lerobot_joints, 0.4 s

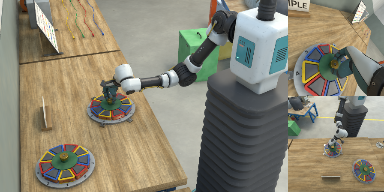R joints 14 23 86 -14 -93 77, 436 -484 65, 0 0 -100, 12 -99 0, 27, tips 14 25 124, 24 67 126, 6 67 125, -10 43 56, -22 42 51. Torso joints 444. Base. Camera 1057 852 1093, -43 -70 -57, -85 52 0
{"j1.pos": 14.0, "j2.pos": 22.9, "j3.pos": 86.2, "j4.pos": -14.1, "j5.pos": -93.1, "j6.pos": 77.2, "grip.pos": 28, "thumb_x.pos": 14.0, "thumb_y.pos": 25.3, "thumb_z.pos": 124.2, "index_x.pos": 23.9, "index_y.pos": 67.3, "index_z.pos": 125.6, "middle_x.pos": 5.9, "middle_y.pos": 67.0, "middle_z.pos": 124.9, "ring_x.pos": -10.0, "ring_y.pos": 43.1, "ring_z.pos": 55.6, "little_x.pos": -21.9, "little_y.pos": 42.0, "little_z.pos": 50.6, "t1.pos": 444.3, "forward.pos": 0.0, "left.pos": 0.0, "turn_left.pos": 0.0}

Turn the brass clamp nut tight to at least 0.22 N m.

{"j1.pos": 20.9, "j2.pos": 20.0, "j3.pos": 77.1, "j4.pos": -18.8, "j5.pos": -101.0, "j6.pos": 89.6, "grip.pos": 12, "thumb_x.pos": 20.4, "thumb_y.pos": 52.4, "thumb_z.pos": 115.1, "index_x.pos": 21.4, "index_y.pos": 51.2, "index_z.pos": 120.6, "middle_x.pos": 5.9, "middle_y.pos": 54.8, "middle_z.pos": 120.1, "ring_x.pos": -10.4, "ring_y.pos": 42.7, "ring_z.pos": 55.8, "little_x.pos": -21.2, "little_y.pos": 41.2, "little_z.pos": 51.4, "t1.pos": 444.3, "forward.pos": 0.0, "left.pos": 0.0, "turn_left.pos": 0.0}
